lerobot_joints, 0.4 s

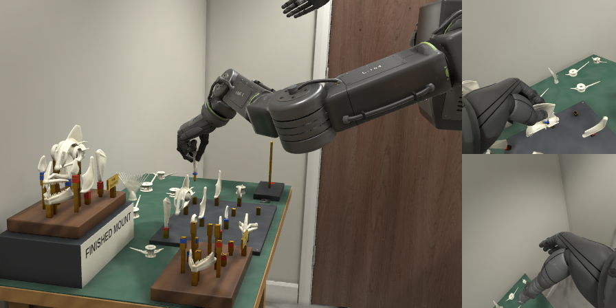R joints 43 132 -26 128 91 -37 119, 427 -405 497, 72 46 -52, 47 -87 -12, 81, tips 13 -10 103, 18 89 104, 3 90 105, -11 90 102, -24 88 86. L joints 64 17 -74 85 35 -67 77, 603 -34 139, 2 -29 -96, -100 -5 0, 0, tips 13 -32 104, 20 -44 106, 6 -45 105, -8 -34 50, -18 -34 45. Torso joints 766. Base. Camera 306 1133 424, 17 -96 -22, -98 -19 3
{"right_j1.pos": 42.8, "right_j2.pos": 131.8, "right_j3.pos": -25.7, "right_j4.pos": 128.5, "right_j5.pos": 90.9, "right_j6.pos": -36.8, "right_j7.pos": 118.8, "right_grip.pos": 100, "right_thumb_x.pos": 12.5, "right_thumb_y.pos": -10.4, "right_thumb_z.pos": 103.3, "right_index_x.pos": 17.8, "right_index_y.pos": 89.0, "right_index_z.pos": 104.3, "right_middle_x.pos": 3.3, "right_middle_y.pos": 89.6, "right_middle_z.pos": 105.3, "right_ring_x.pos": -10.6, "right_ring_y.pos": 89.9, "right_ring_z.pos": 102.2, "right_little_x.pos": -23.6, "right_little_y.pos": 87.9, "right_little_z.pos": 85.8, "left_j1.pos": 64.4, "left_j2.pos": 17.1, "left_j3.pos": -74.2, "left_j4.pos": 84.7, "left_j5.pos": 34.9, "left_j6.pos": -66.7, "left_j7.pos": 76.8, "left_grip.pos": 0, "left_thumb_x.pos": 12.5, "left_thumb_y.pos": -32.0, "left_thumb_z.pos": 104.5, "left_index_x.pos": 20.1, "left_index_y.pos": -43.7, "left_index_z.pos": 105.6, "left_middle_x.pos": 5.6, "left_middle_y.pos": -44.9, "left_middle_z.pos": 104.9, "left_ring_x.pos": -8.3, "left_ring_y.pos": -34.0, "left_ring_z.pos": 50.5, "left_little_x.pos": -18.0, "left_little_y.pos": -34.2, "left_little_z.pos": 45.3, "t1.pos": 766.0, "forward.pos": 0.0, "left.pos": 0.0, "turn_left.pos": 0.0}

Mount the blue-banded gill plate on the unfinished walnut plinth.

{"right_j1.pos": 42.8, "right_j2.pos": 131.8, "right_j3.pos": -25.8, "right_j4.pos": 128.4, "right_j5.pos": 90.8, "right_j6.pos": -36.8, "right_j7.pos": 118.8, "right_grip.pos": 100, "right_thumb_x.pos": 12.5, "right_thumb_y.pos": -10.3, "right_thumb_z.pos": 103.3, "right_index_x.pos": 17.8, "right_index_y.pos": 89.0, "right_index_z.pos": 104.3, "right_middle_x.pos": 3.3, "right_middle_y.pos": 89.6, "right_middle_z.pos": 105.3, "right_ring_x.pos": -10.6, "right_ring_y.pos": 89.9, "right_ring_z.pos": 102.2, "right_little_x.pos": -23.6, "right_little_y.pos": 87.8, "right_little_z.pos": 85.8, "left_j1.pos": 61.1, "left_j2.pos": 38.6, "left_j3.pos": -71.9, "left_j4.pos": 102.5, "left_j5.pos": 40.0, "left_j6.pos": -64.3, "left_j7.pos": 73.6, "left_grip.pos": 0, "left_thumb_x.pos": 13.4, "left_thumb_y.pos": -38.3, "left_thumb_z.pos": 102.7, "left_index_x.pos": 19.5, "left_index_y.pos": -40.9, "left_index_z.pos": 104.4, "left_middle_x.pos": 5.3, "left_middle_y.pos": -42.9, "left_middle_z.pos": 104.1, "left_ring_x.pos": -8.8, "left_ring_y.pos": -34.4, "left_ring_z.pos": 50.0, "left_little_x.pos": -17.8, "left_little_y.pos": -34.5, "left_little_z.pos": 44.8, "t1.pos": 766.3, "forward.pos": 0.0, "left.pos": 0.0, "turn_left.pos": 0.0}
